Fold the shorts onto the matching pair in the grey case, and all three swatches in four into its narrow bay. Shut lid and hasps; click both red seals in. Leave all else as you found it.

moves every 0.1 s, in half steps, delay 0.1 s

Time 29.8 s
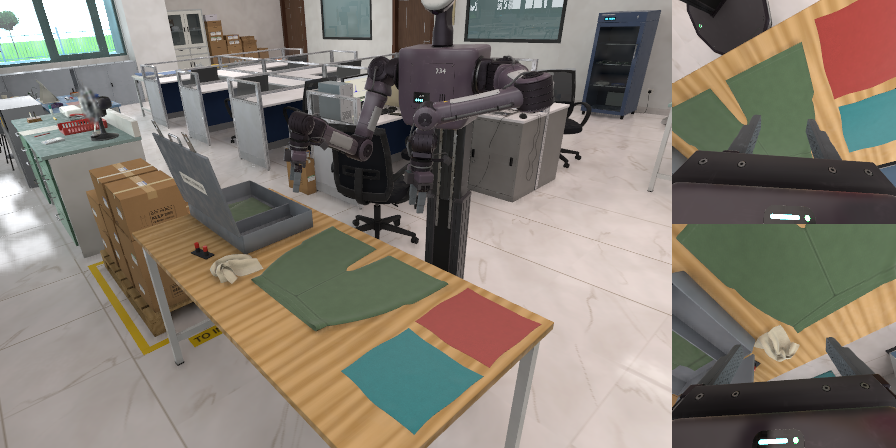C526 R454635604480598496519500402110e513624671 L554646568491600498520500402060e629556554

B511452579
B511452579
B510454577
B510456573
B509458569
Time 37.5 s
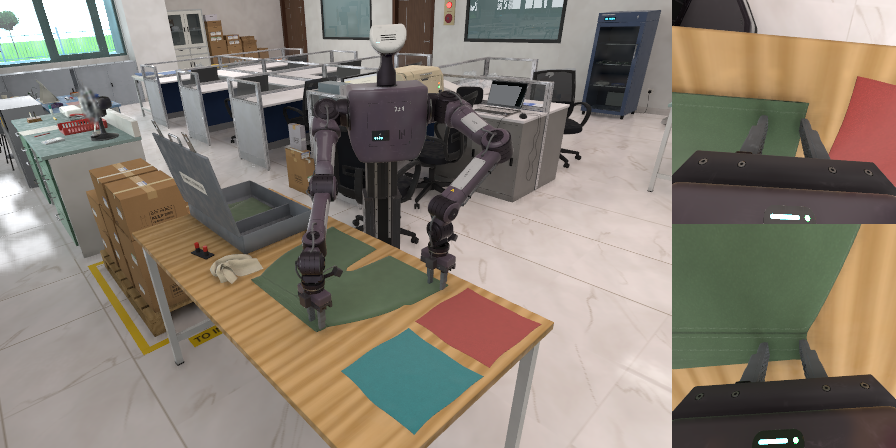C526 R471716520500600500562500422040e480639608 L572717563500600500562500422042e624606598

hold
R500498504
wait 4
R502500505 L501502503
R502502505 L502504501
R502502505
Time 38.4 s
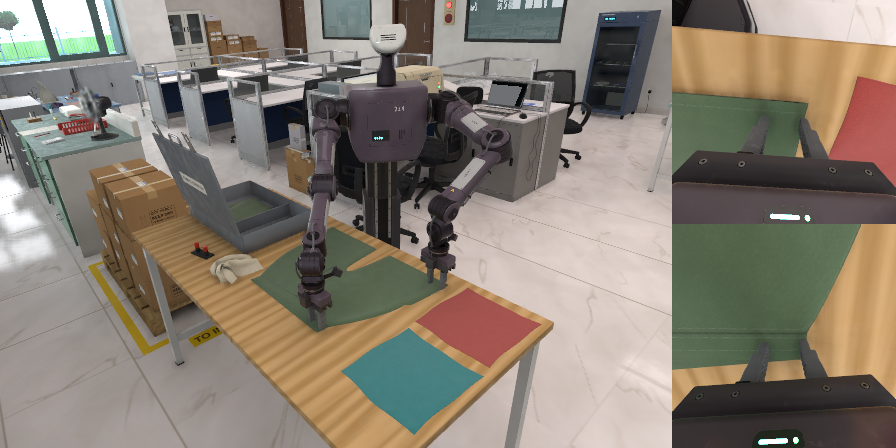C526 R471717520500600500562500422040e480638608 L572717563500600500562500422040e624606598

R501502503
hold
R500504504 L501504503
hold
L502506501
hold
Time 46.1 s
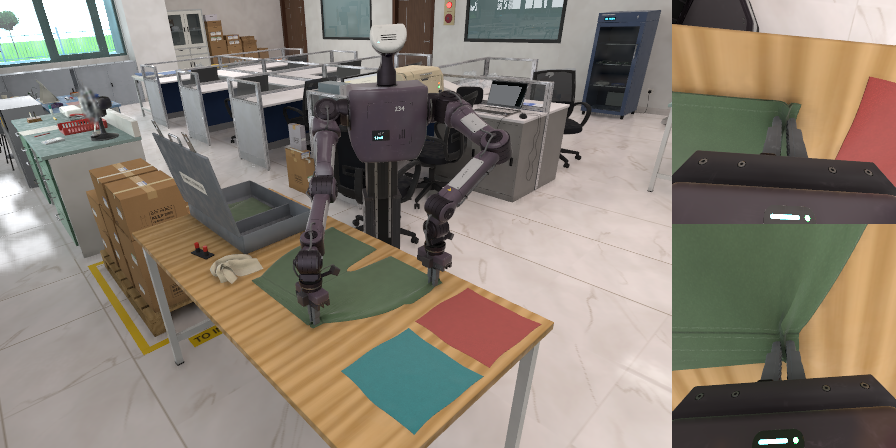C526 R469717522500600500563500422006e480641610 L570717566500600500563500422006e623607598

R495486509 L495478513
R495474509499500502490 L491462518
R495466509 L486452522
R495466509498500499500 L485452524
R495472509496500498500 L484458526498500499500
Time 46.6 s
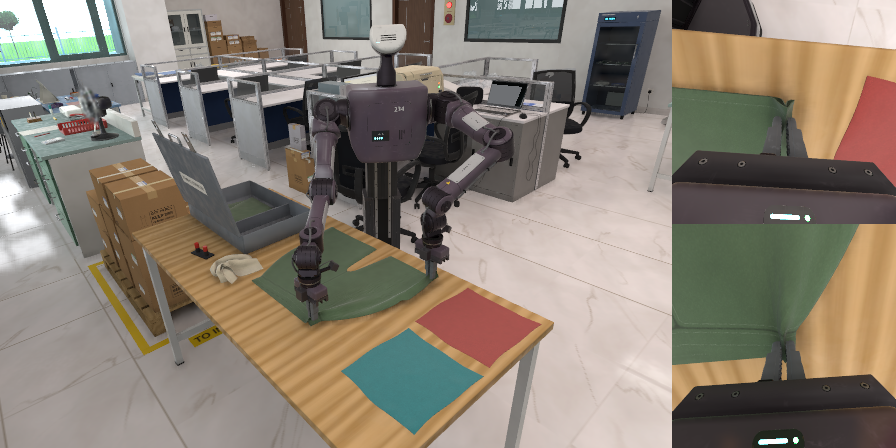C526 R468713524500600500562501422005e480644613 L568710569500600500562500422006e626604598

R496476507 L481462526
R496478507498500499500 L478464529499500497500
R496478507496500498500 L476466533497500496500
R495480509496500498500 L472468535
R494480511 L470470539496500498500e481486490
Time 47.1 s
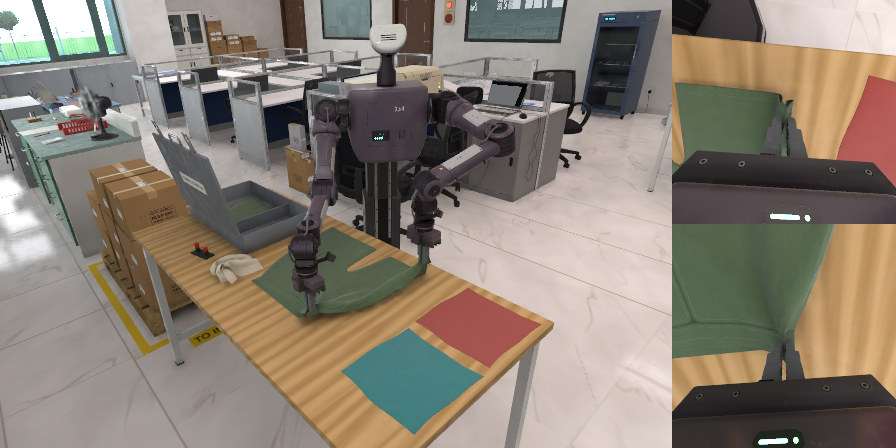C526 R467706525501600498563497422005e480647617 L562700576502600498563497422006e625601597

R495482509496500498500 L469470540e473472486
R495486509497500496500 L468474544499500497500e467472485
R495490509 L466478543499500497500e458470485
R496492507498500499500 L470484539e459472487
R496496507 L480490530498500499500e472484492
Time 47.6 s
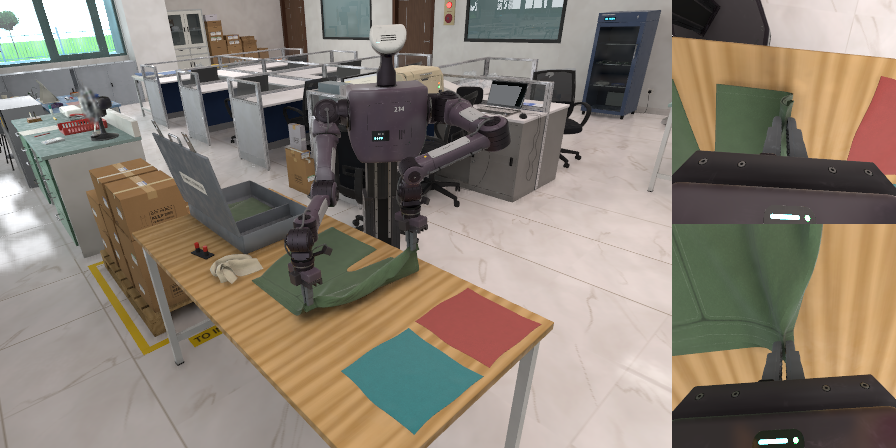C526 R465702527503600496563495422005e480649619 L553692587504600496563494422006e618594594

R499496506498500499500 L491494518e486496497
hold
L501500503
hold
hold
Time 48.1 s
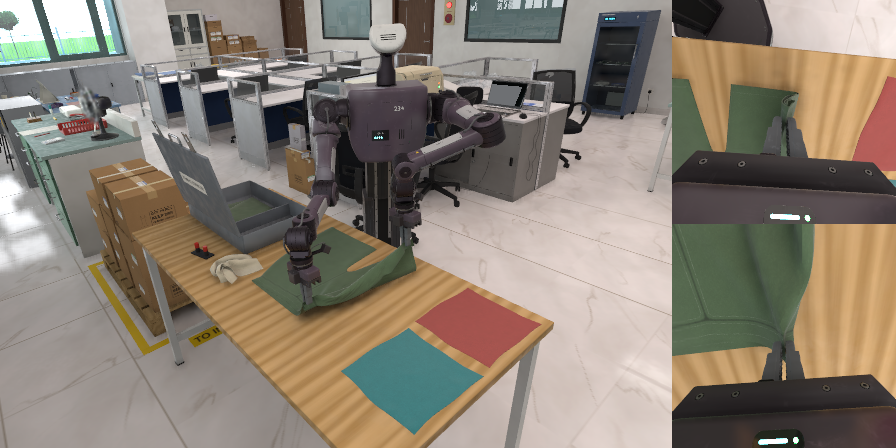C526 R465702528504600495563493422005e481649620 L550691591504600495563493422006e614592593

hold
hold
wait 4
B497498500
B489493500
B479485500
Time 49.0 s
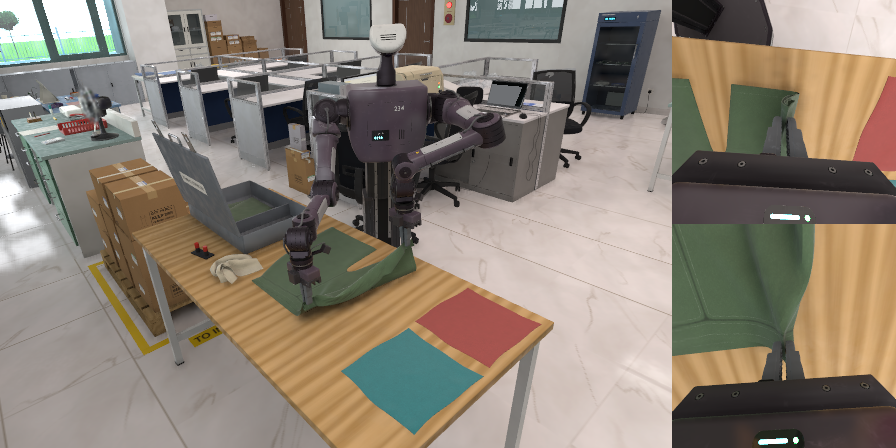C526 R465702528504600495563494422005e480649621 L550691591504600495562494422006e614592593

B469477500
B461471500
B455467500
B451464499
R501500498 B450463499
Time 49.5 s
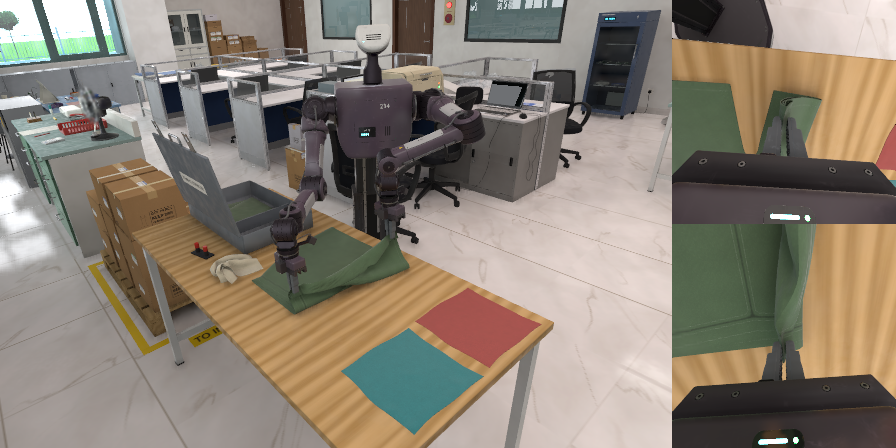C526 R451702546504600495563493422005e467650639 L537691609504600495562493422006e600592610

B451464500
B454467500
B459470500
B467475500
B476482500
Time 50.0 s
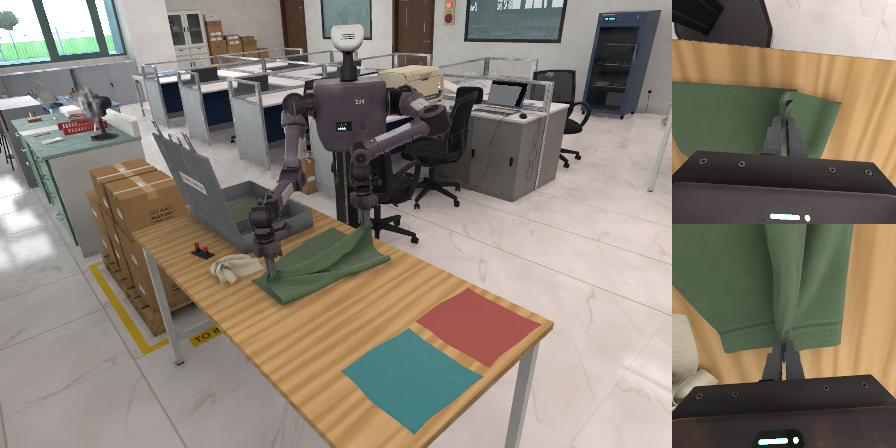C526 R430702572504600495563493422005e447649663 L516691634504600495562493422006e580592636

B486490500
hold
hold
hold
hold
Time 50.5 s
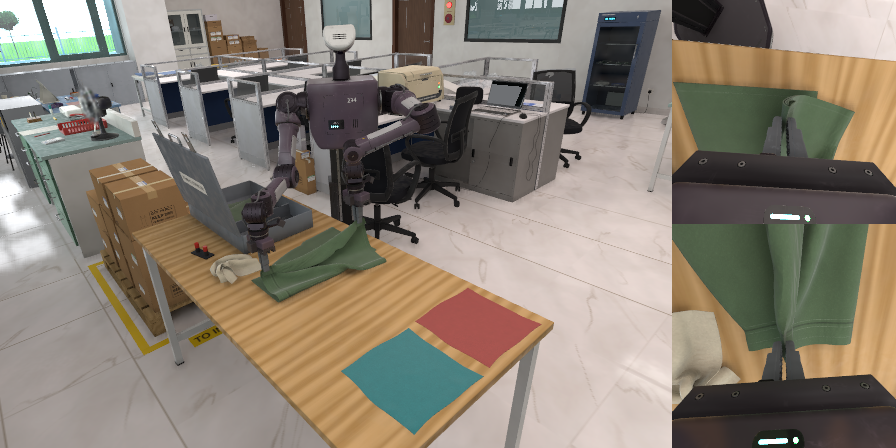C526 R426702578504600495563493422005e441649670 L511691641504600495562494422006e575592643

hold
hold
L501498503
hold
hold
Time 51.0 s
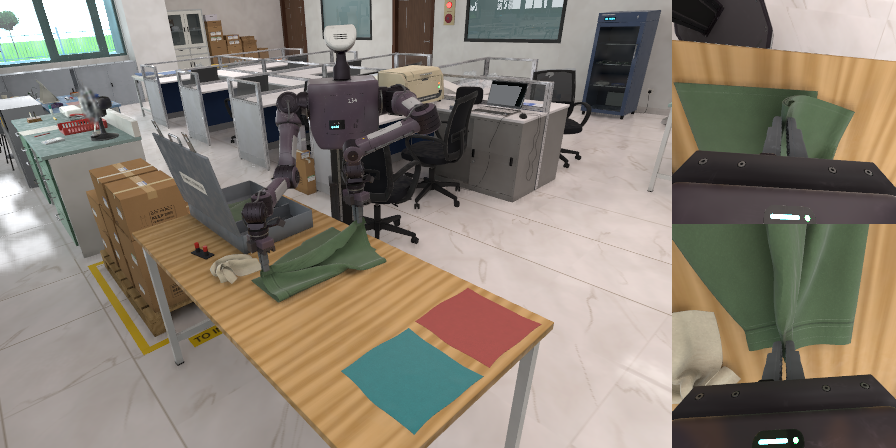C526 R425702578504600495563493422005e441649670 L511691641504600495562493422006e575592643

hold
hold
hold
hold
hold
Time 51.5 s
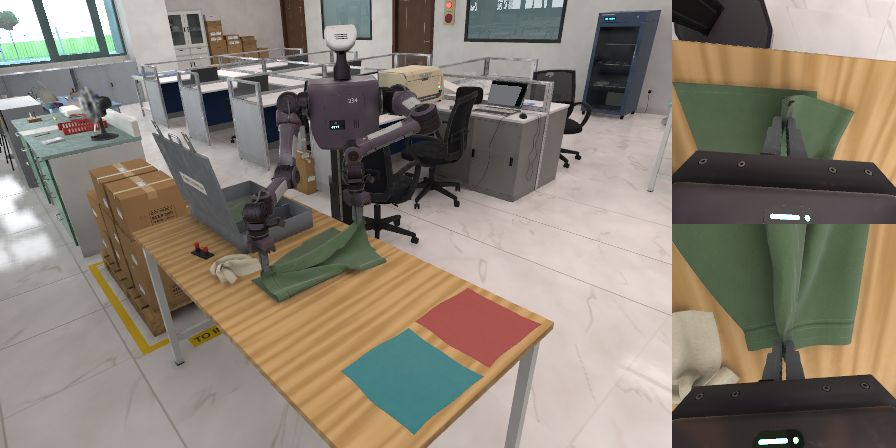C526 R425702578504600495563493422005e441649670 L511691641504600495562493422006e575592643

R501498503496500498500 L492502511
R500498504495500497500 L480504525
R499502506492500494500 L470508539498500499500e463506494
R497502505490500493500 L465512545e447494492
R499506506490500493500 L462516546498500499500e439498495
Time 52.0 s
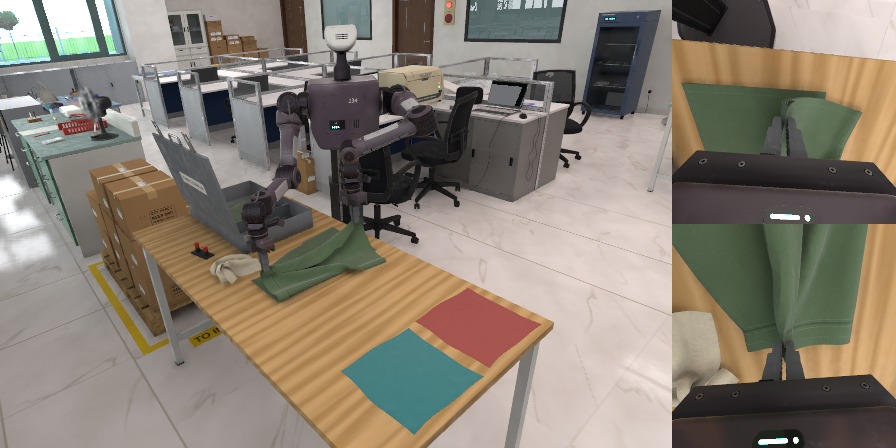C526 R425702578507599491562489423005e443651672 L507692645504600495563493422006e570593642

R497506505489500492500 L463516544496500498500
R496508507489500492500e505506507 L466520543
R496508507489502492500 L469522542
R496508507490502490500 L469524542498500499500
R498508508490500490500 L469524542
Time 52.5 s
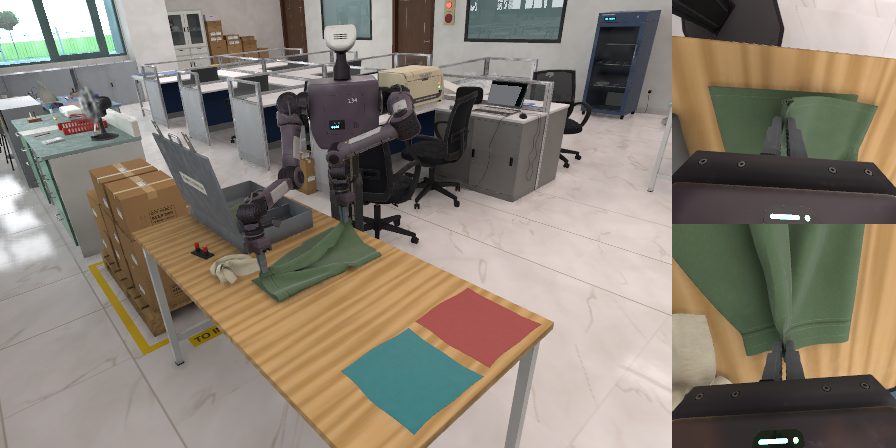C526 R424705580514597481561477424005e446653676 L497698657505600493562491422006e555596642

R497512510489500492500 L469528540496500498500
R495516509487500491500 L470532539
R495518509487500491500 L470534539498502499500e457538518
R495518509489500492500 L472536535497500496500e457540520
R497514510490500493500 L478532529
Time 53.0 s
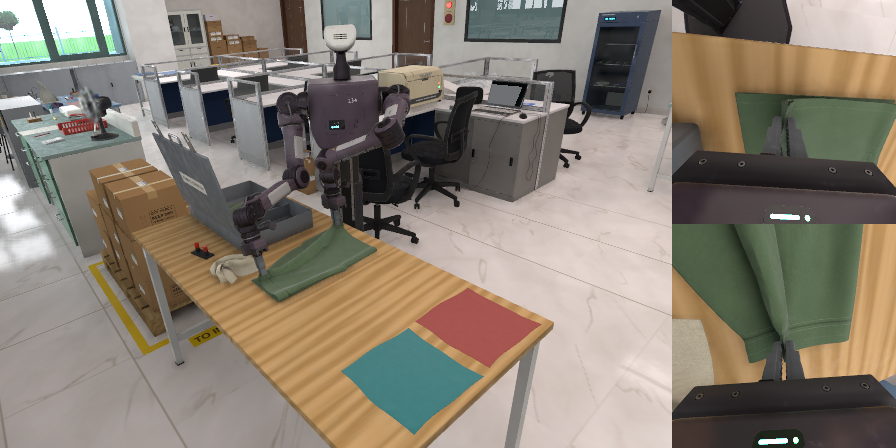C526 R422709581523593471558463427005e451654678 L488707668507599491562488422006e542605645

R498510508492500494500 L486522522
R502504505495500497500 L495510513
hold
hold
hold
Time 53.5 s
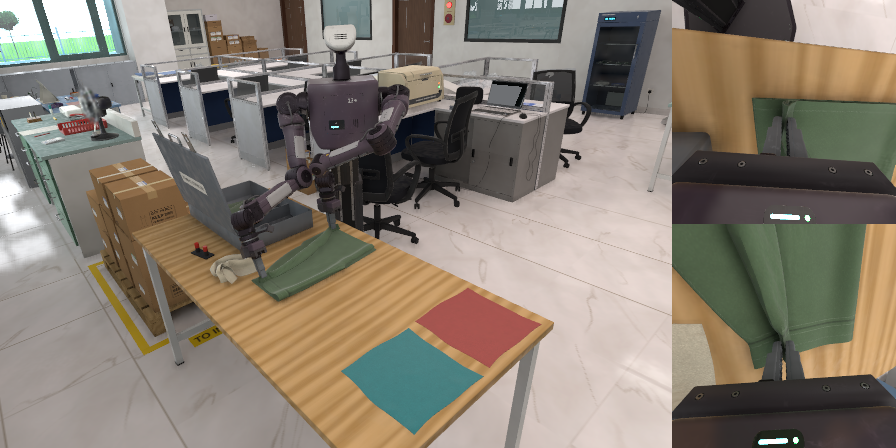C526 R421712583527590466556456430005e453654678 L484712672509599490562486423006e536610649

R499498502
L501500503
R498496504500500500525 L501500503500502500524
R495496509 L500498504
R492492511500500500540 L500496504501500503540
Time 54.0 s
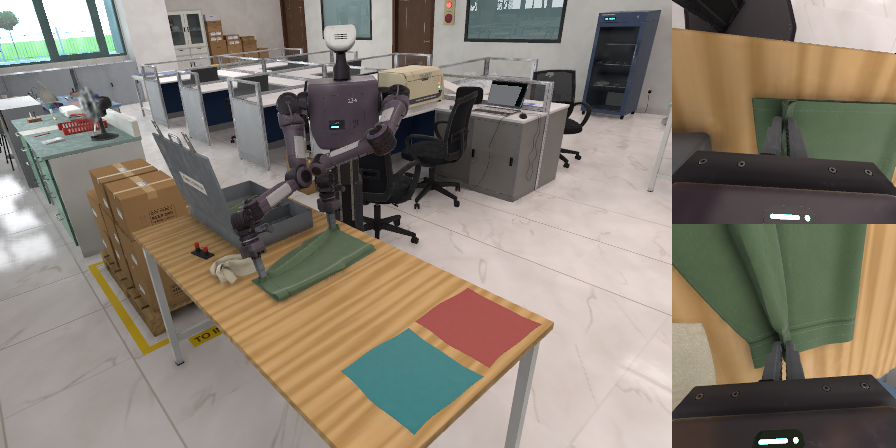C526 R421712583527590466556456430005e453654678 L484712672509599490562487422006e536610649

R492486511504500502540 L500494504501500503540
R494480511508500506540 L501492503502500501540
R494478511512500511539 L502490501502500501538
R498472508514500512500 L503482499503500504500
R503464506516502513500 L503470499506500506500
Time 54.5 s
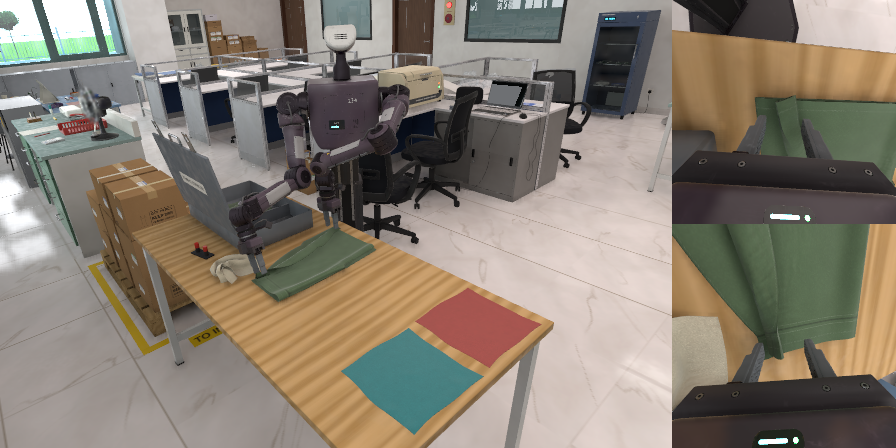C526 R419709585523593471558463428060e451655679 L484711673507599491562488422046e537610648

R511452506518500514500 L508454493508500506500
R518440505518500514500 L518440483511500508500
R522432505518500514500 L524434472511500508500e562444476
R526430507518500514500 L524432463e544424480
R527434505518500514500 L523434456e536430487
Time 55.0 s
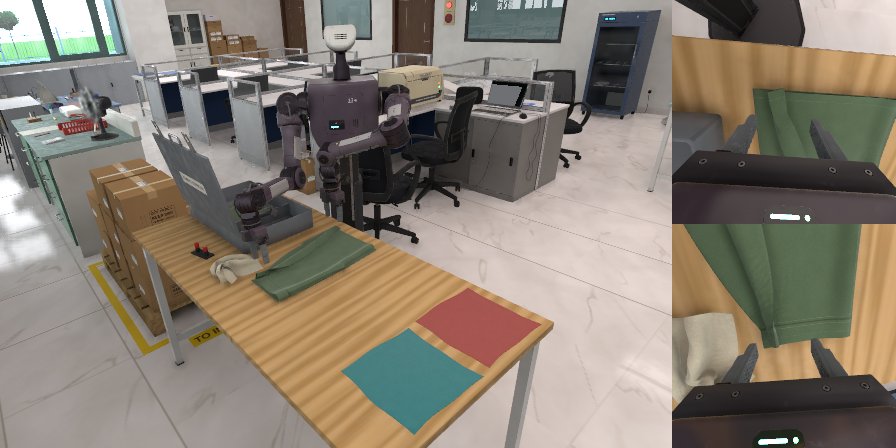C526 R422695586511599487561483423070e446654678 L487697668501600499562499422070e549601643

R528446503518500514500 L528440451
R522462501514500512500 L526456459
R513482500 L515480481
L505494496
hold
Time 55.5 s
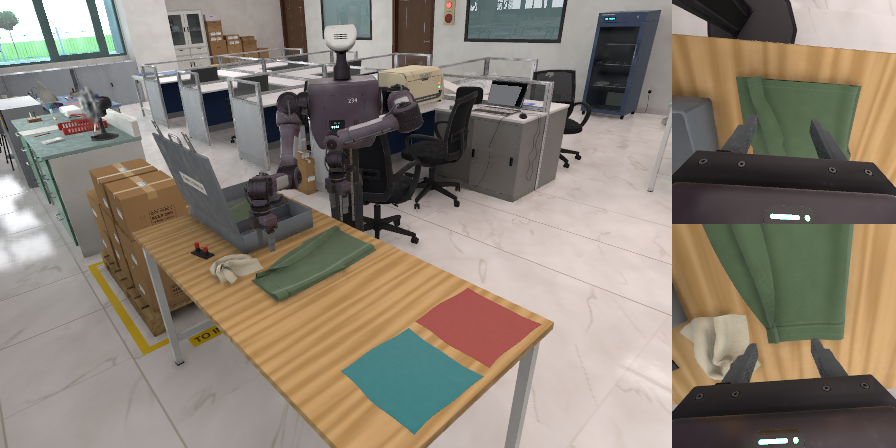C526 R427683586500600500562500422070e443651673 L493684658500600500562500422070e558589641

hold
hold
hold
R504498500 L505502503
R504498500
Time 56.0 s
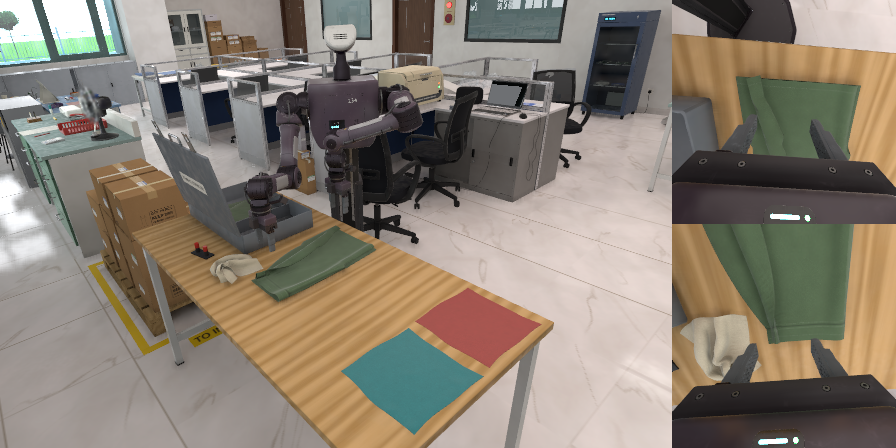C526 R427683587500600500562500422070e443651673 L492684658500600500562500422070e558589641

hold
hold
hold
R501490503e499488493 L502490501e503492499
R502476501e499474493 L502478501e503478499
R504462502e498462495 L503464504e503464499
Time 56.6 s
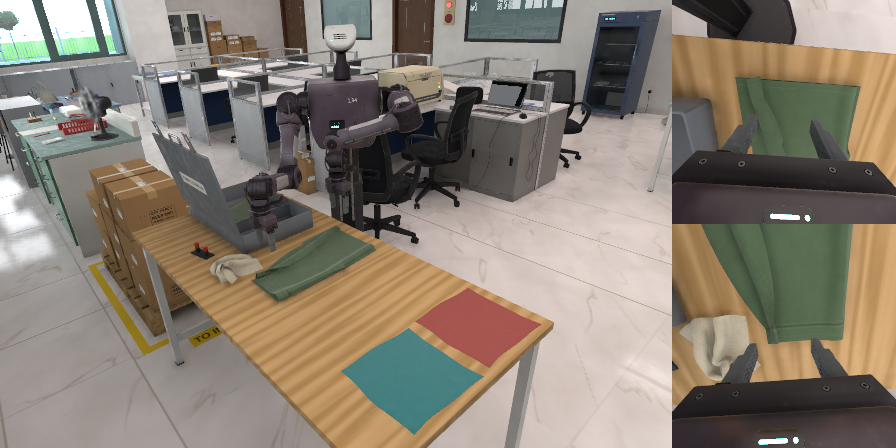C526 R427683586500600500562500422070e443650673 L493684658500600500562500422070e558588641

R503452504e498456495 L503454504e503458499
R502448505e498454492 L501448503e504454500
R501450503e498454492 L501450503e504456500
R501456503e497456494 L501456503e503458499
R501460503e497456494 L502460501e503460499
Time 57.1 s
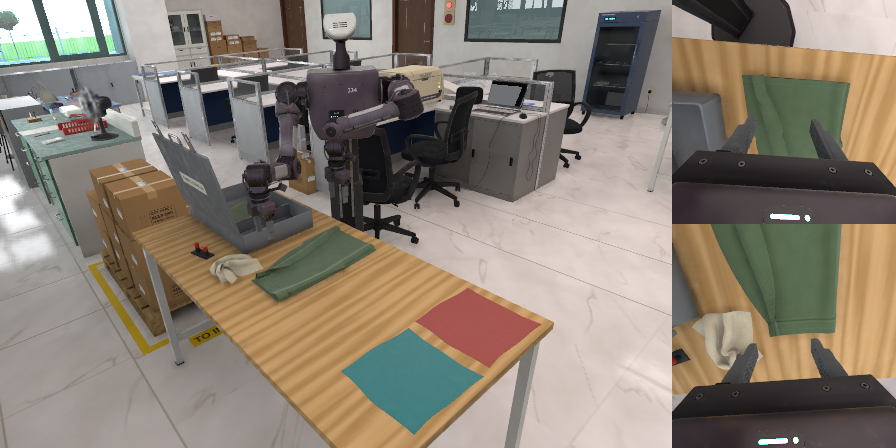C526 R428670586500600500562500422070e444640672 L493671658500600500562500422070e559577641

R503458504e498456495 L502460501e503460499
R504456502e498456495 L503458504e503460499
R503458504e497456494 L503460504e503460499
R501458503e497456494 L501458503e503460499
R501460503e497456494 L501460503e503462499
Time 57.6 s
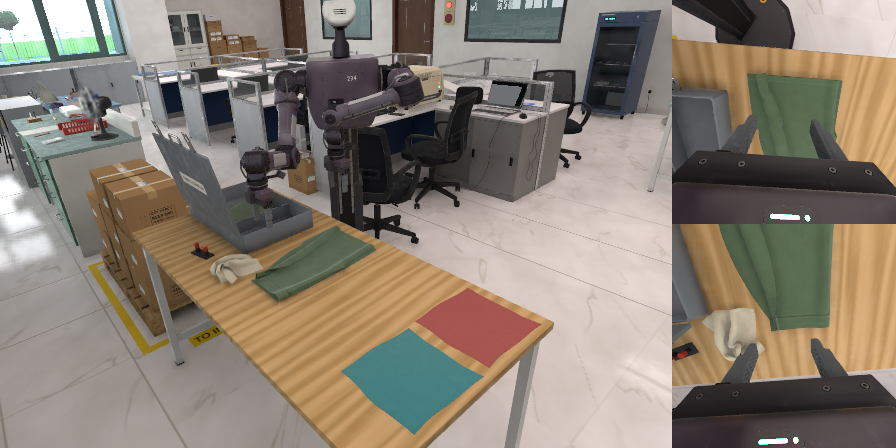C526 R428659586500600500562500422070e444628672 L493660658500600500562500422070e559565641

R502468501e497458496 L501470503e500466500
R503484504e496470498 L504484502e500478500
hold
hold
R502496501500500500500 L502498501
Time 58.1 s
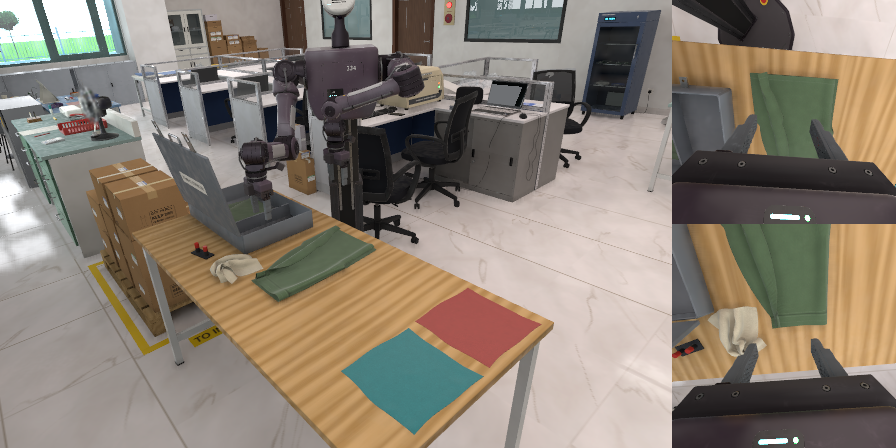C526 R427653586500600500562500422070e443620673 L493654658500600500562500422070e558558641

R502494501
hold
L513504498499504502500
L527510487499508502497
L547518475500512500500
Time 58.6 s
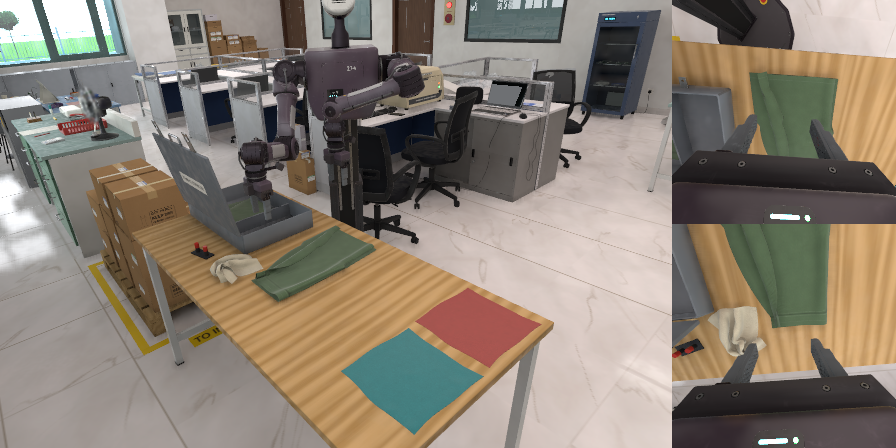C526 R427653586500600500562500422070e443620673 L493654657500600500561500421070e560558641

L562526465500516500500
L571532461500520500500
L571532461500520500500e559492509
L569530460499520502500
L569530460499520502497
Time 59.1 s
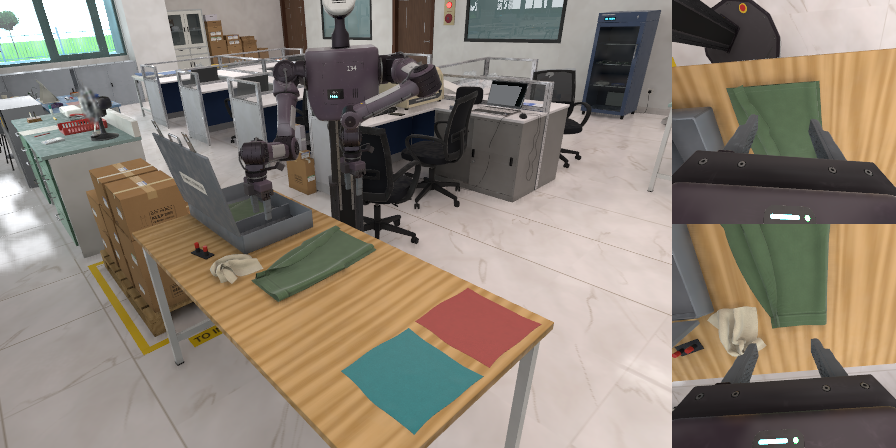C526 R428653586500600500562500422070e443620673 L510662647500600500548500412067e574558643

L571530461498520499500
L572530459498520499500
L570530458500522500500
L569530460500522500500e543510518
L569530460500520500500e540516519
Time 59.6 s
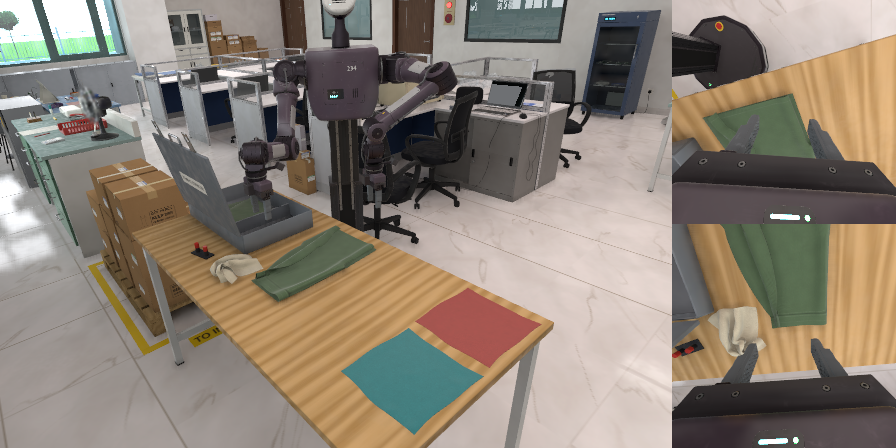C526 R428653586500600500562500422070e443620673 L529671635500600500530500405064e588558647

L571532461500520500496e542524522
L569532460500520500500e534526521
L568530461498520499500e526524519
L561526467498518499500e519518515
L548520473500514500500e510512507
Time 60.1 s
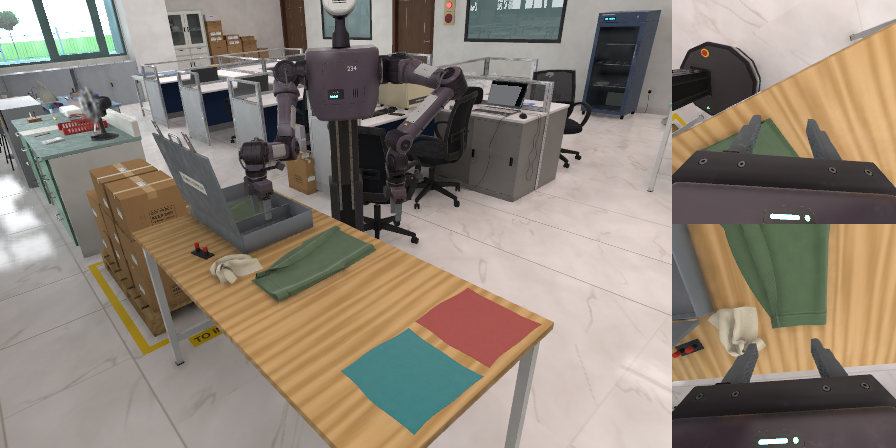C526 R428652586500600500562500422070e443620673 L548680623500600500511500401060e599564653

L529512484500510500500e508510506
L510502494
L500498500498500499500
hold
L498498504
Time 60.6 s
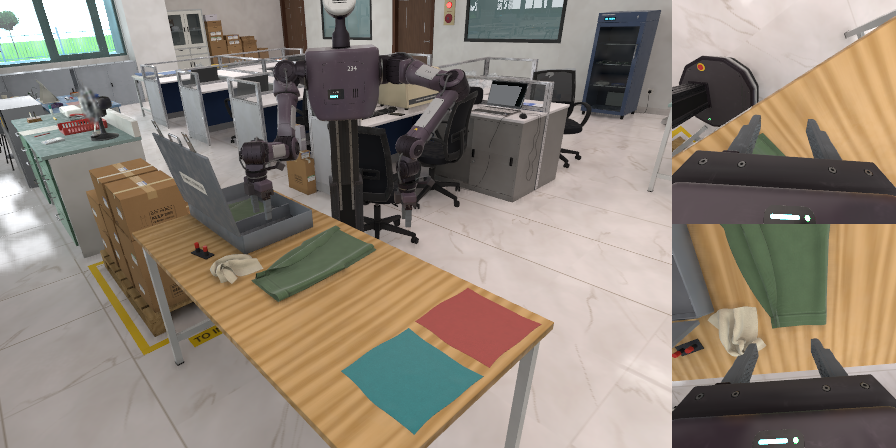C526 R428653586500600500562500422070e443620673 L555683619500600500503500400060e601566654

hold
hold
L498498504
hold
L496498503
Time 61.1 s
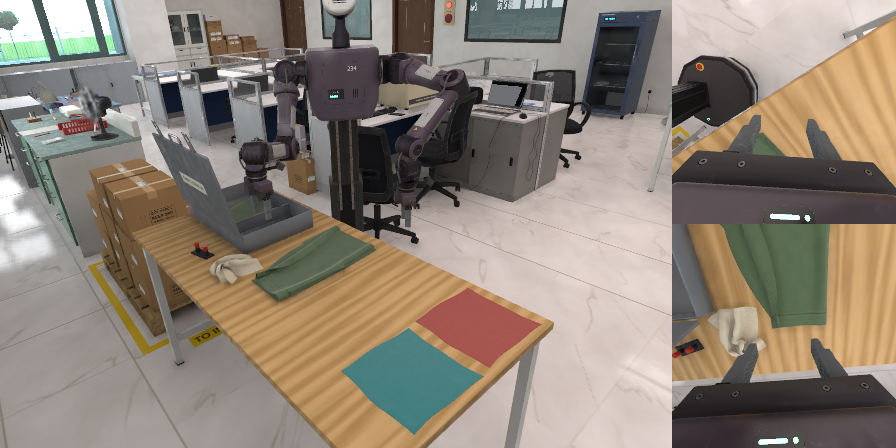C526 R428653586500600500562500422070e443620673 L554683619500600499503499400060e601566654

hold
hold
L501498503
R504498497499496502500
R513498489495488504500
R526498477491476509500
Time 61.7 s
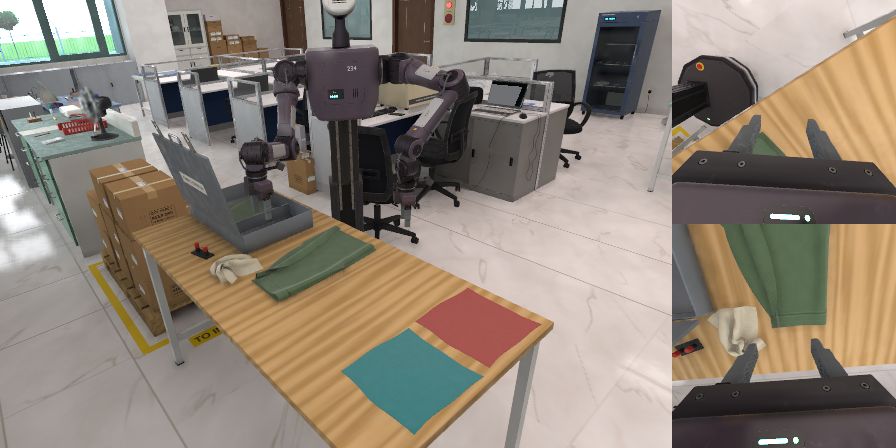C526 R428653586500600500563500422070e443620673 L554683619500600499503499400060e601566654

R540498467489462512500
R556498458484450517500
R574500451483440518500
R593504452483428520500
R610510459483418520500
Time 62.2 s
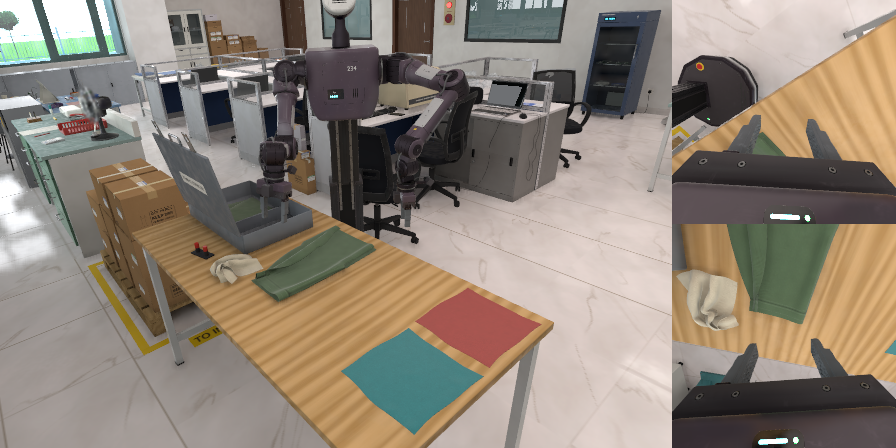C526 R441653575489598486588503453070e443619671 L554683619500600499503499400060e601566654

R624522475485412519500e497486480
R634534494490406519500e496484478
R637548519496402516500e497484480
R628562545501402514500e496486482
R610574570509406514500e495486484
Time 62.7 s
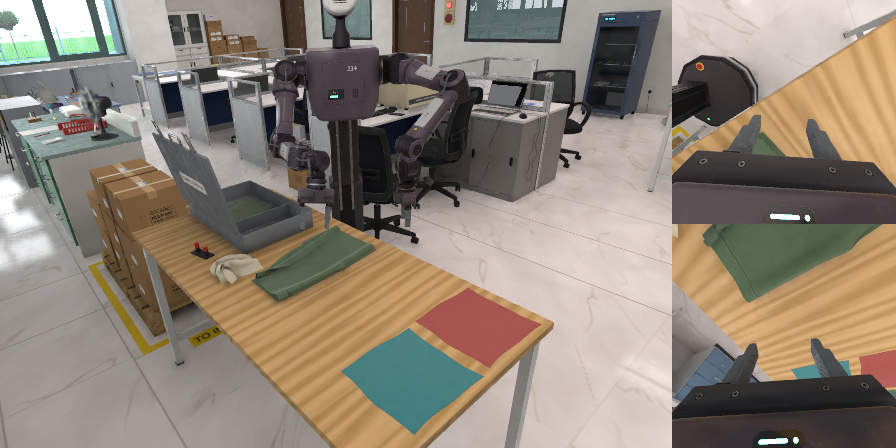C526 R476661570492594466592520534070e442616667 L554683619500600499503500400060e601566654

R588582590516410513500e497486485
R564582602518416512500e497486485
R537580610523426512500e496488486
R514572607526436511500e500490487
R497560596527446510500e501490489
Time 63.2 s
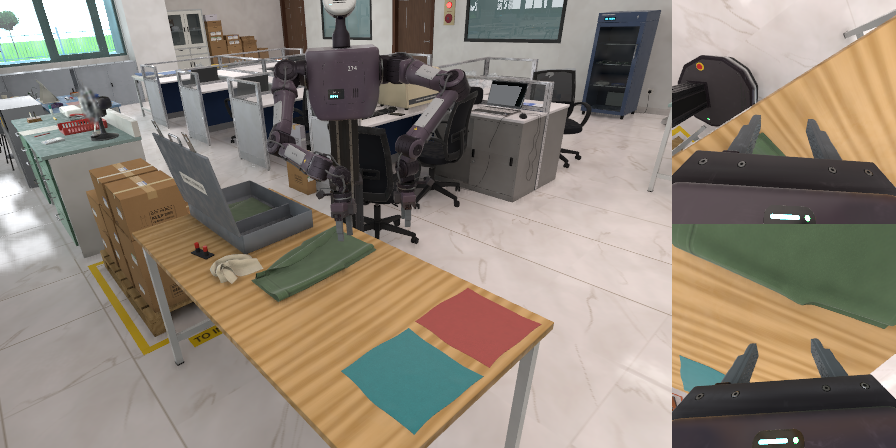C526 R498683594504598479534518592070e440614664 L554683619500600499503499400060e601566654

R485548583523458508500e501492489
R483532566519470508500e500492491
R486520544513480505500e504494493
R492508523506490501500e506496494
R497502510502498501500
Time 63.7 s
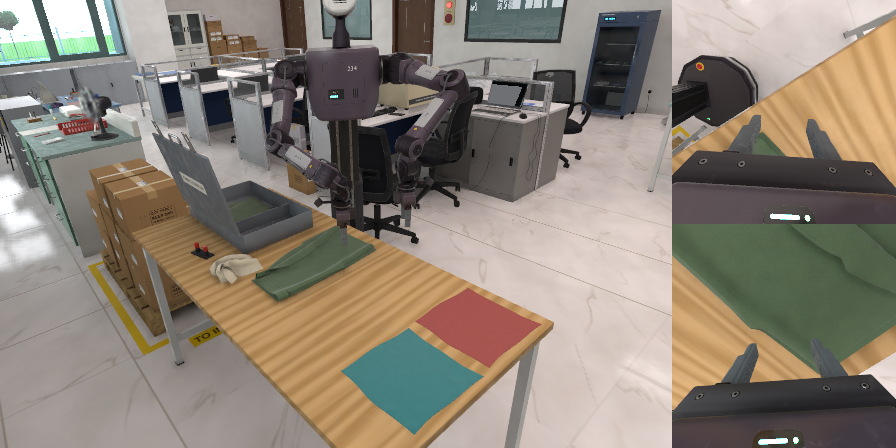C526 R495695613500600499498501600070e439612663 L554683619500600500503500400060e601566654

hold
hold
hold
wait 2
R494498503
hold
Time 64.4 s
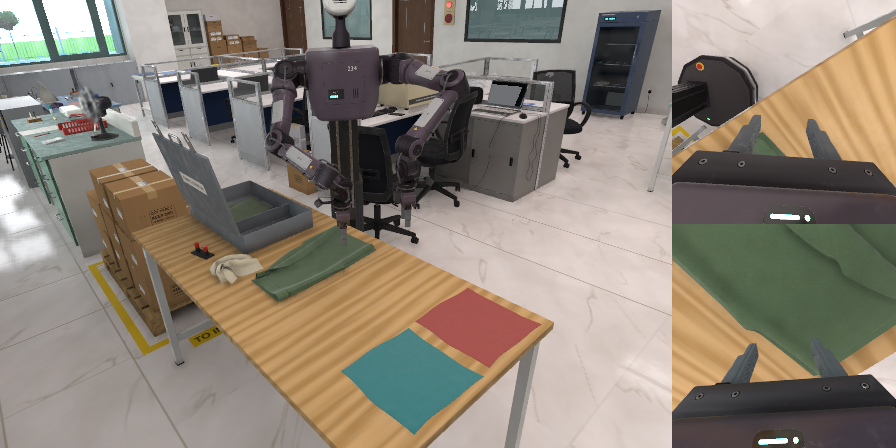C526 R495695614500600500497500600070e439612663 L554683619500600499503499400060e601566654

hold
hold
B500500499
B501503493
B503508484
B504514473
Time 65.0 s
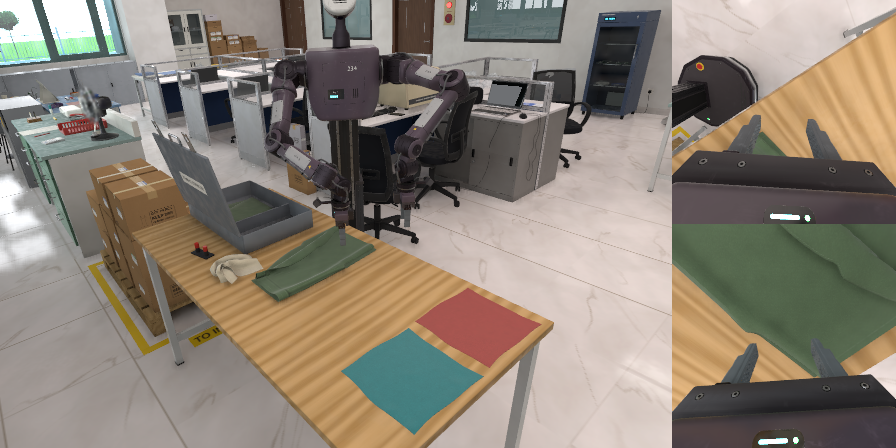C526 R494695614500600500498500600070e438612663 L553683618500600499502499400060e601566653

B506519464
B508523455
B509527447
B510530440
B512533434
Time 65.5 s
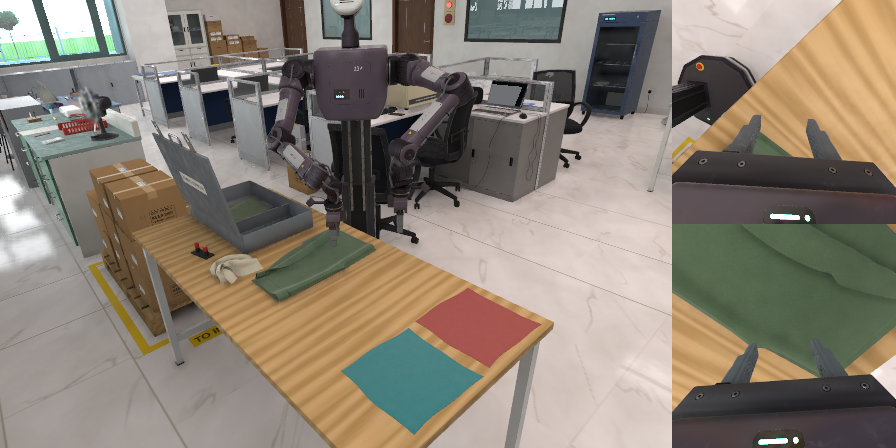C526 R487695613500600500515500599070e440612670 L546683607500600500485500401060e599566636

B513535428
B514537425
B514538423
B515539421
B514538421
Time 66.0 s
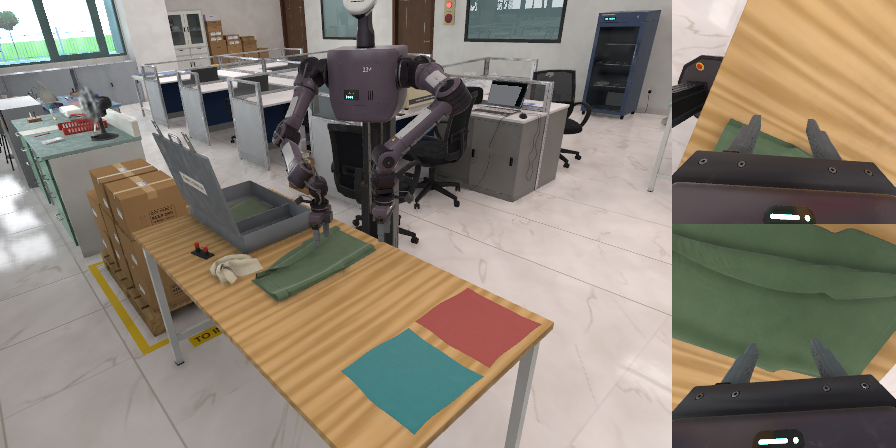C526 R474695614500600500542500591070e444612682 L529683591500600500458500409060e588566605

B514538424
B513536427
B513534430
B512532435
B510529442
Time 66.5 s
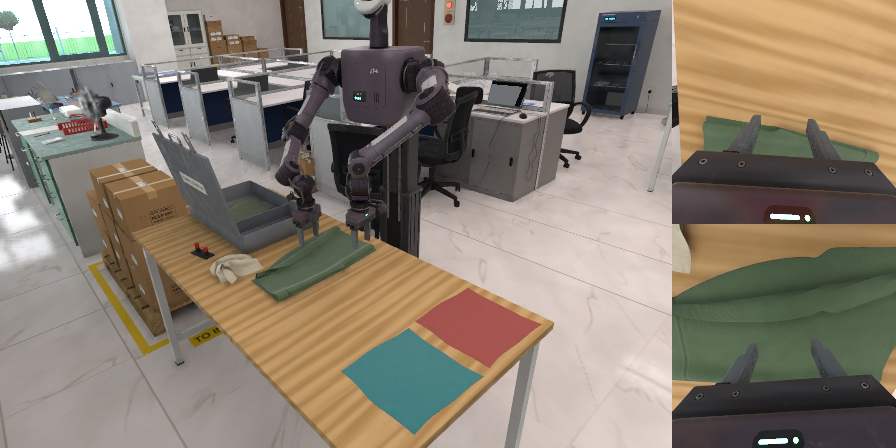C526 R461695619500600500566500575070e452612692 L508683581499600500434500425060e568566578

B508525450
B507521458
B505516467
B504511477
B502506487
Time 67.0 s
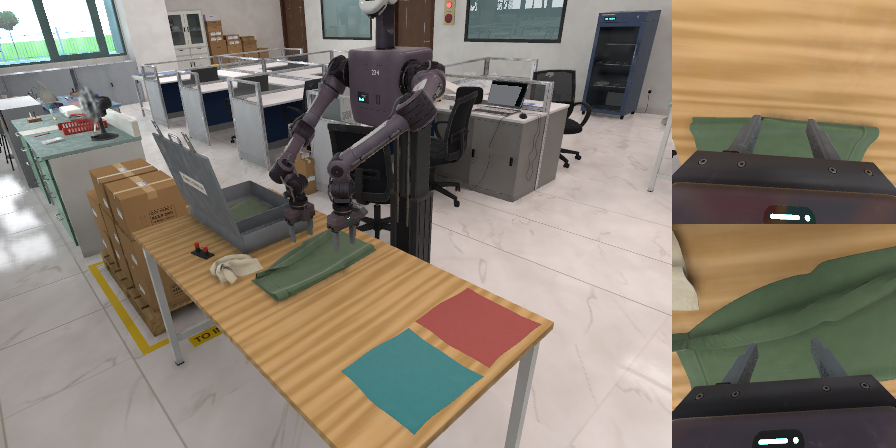C526 R455695623500600500578500563070e459613698 L495683579499600500423500437060e552566564

hold
hold
hold
hold
hold
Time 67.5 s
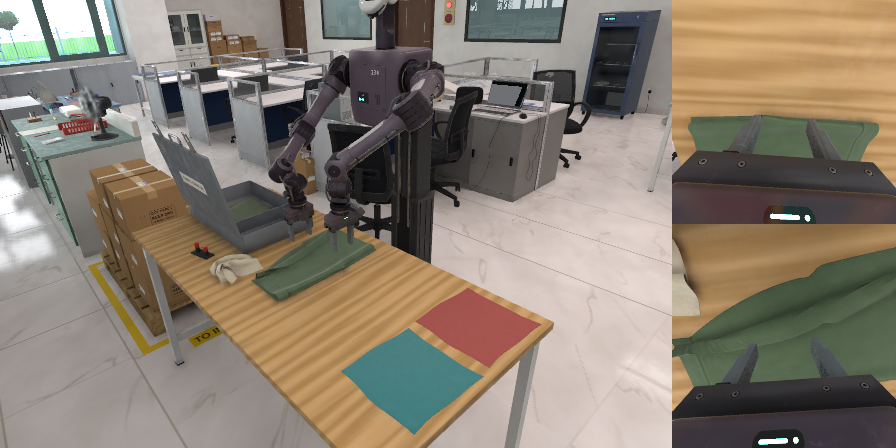C526 R454695624500600500578500562070e460613698 L494683579499600500422499438060e550566562

R514504496500500500506
R527508487500500500516
R539516482
R542522481500498500524
R541526483
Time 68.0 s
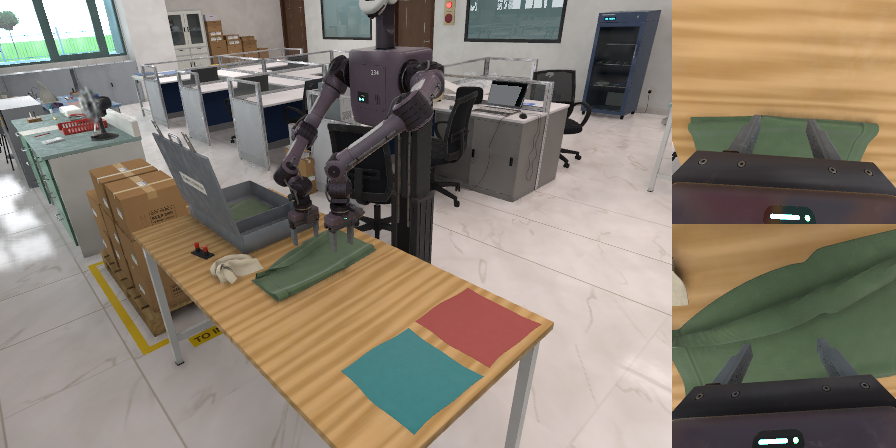C526 R461699620500600500578500562093e462613695 L493683579499600500422500438060e550566562

R533528484500498500511
R527532487
R519534490
R512538495
R506540497
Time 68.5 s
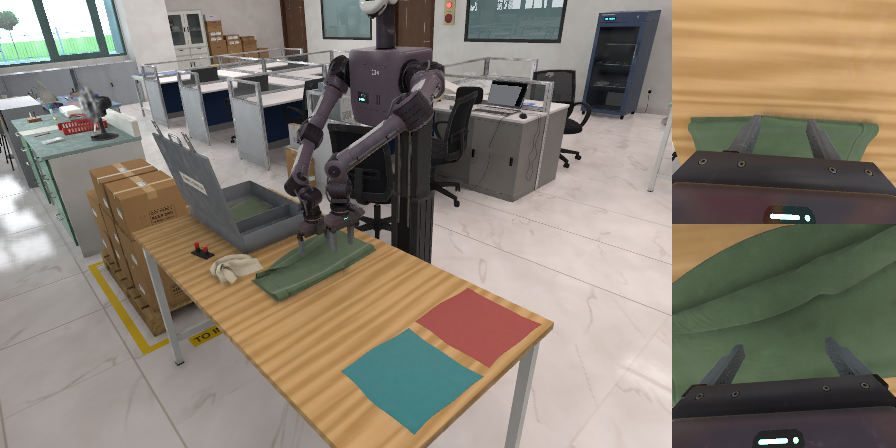C526 R468708616500600501578499563108e468614690 L494683578499600500422500438060e550566562

R504534500
R501526503
R497514510
R489502517
R482498525
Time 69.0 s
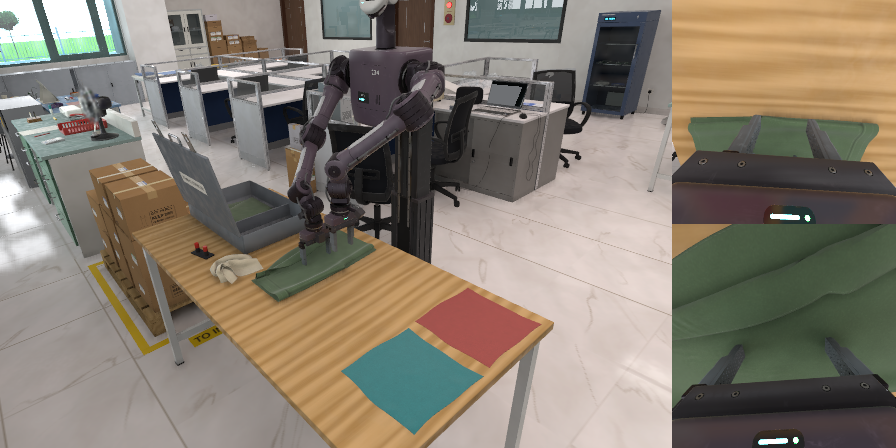C526 R468715616500600501577500563108e471615687 L494683578499600500422499438060e550566562

R482498525
R481500526
R482498525
R484498526
R481498526
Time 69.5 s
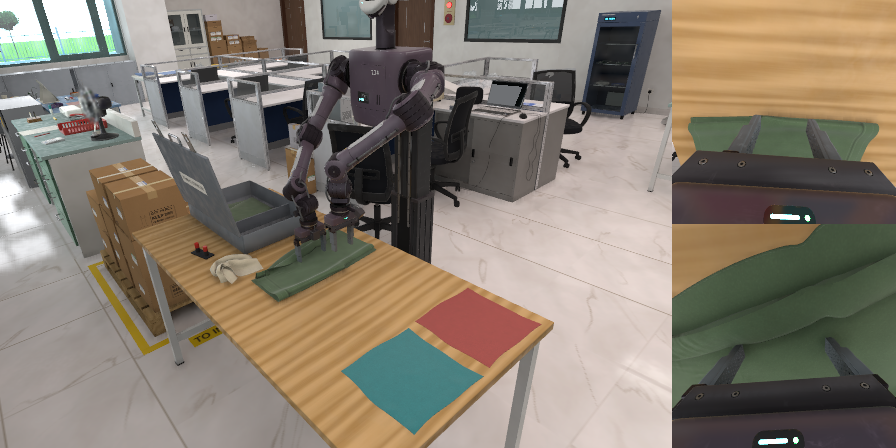C526 R463715622500600500578500563108e467615693 L494683579499600500422500438060e550566562

R482498525
R482498525
R482498525
R481498526
R481498526
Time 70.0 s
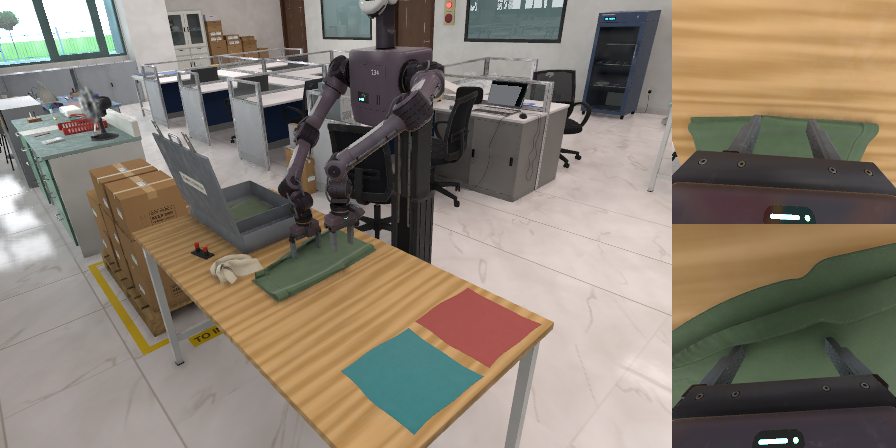C526 R458715629500600500577500563108e463616699 L494683579499600500422500438060e550566562

R482500525
R482500525
R482498525
R481498526
R482498525
